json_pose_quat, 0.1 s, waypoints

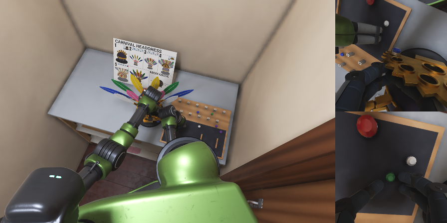R 410 -369 837, 3 8 -100, 41 91 9, 24, tips 0 -21 145, 12 20 146, -12 20 146. L 499 -283 944, -10 -33 -94, 30 89 -34, 0, tips 0 0 140, 12 -4 145, -12 -3 145. Base. Camera 33 -152 2022, 39 -17 -91, -39 -92 0
{"right": {"position": [0.410, -0.369, 0.837], "rotation": [0.008, 0.210, 0.977, 0.044], "gripper": 0.024, "thumb": [0.000, -0.021, 0.145], "index": [0.012, 0.020, 0.146], "middle": [-0.012, 0.020, 0.146]}, "left": {"position": [0.499, -0.283, 0.944], "rotation": [0.023, -0.159, -0.972, 0.173], "gripper": 0.000, "thumb": [0.000, 0.000, 0.140], "index": [0.012, -0.004, 0.145], "middle": [-0.012, -0.003, 0.145]}, "base": [0.000, 0.000, 0.000]}

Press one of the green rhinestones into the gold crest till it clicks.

{"right": {"position": [0.410, -0.369, 0.836], "gripper": 0.025, "thumb": [0.000, -0.022, 0.145], "index": [0.012, 0.021, 0.147]}, "left": {"position": [0.498, -0.282, 0.944], "thumb": [0.000, -0.006, 0.136], "index": [0.012, 0.003, 0.142], "middle": [-0.012, 0.003, 0.142]}, "base": [0.000, 0.000, 0.001]}
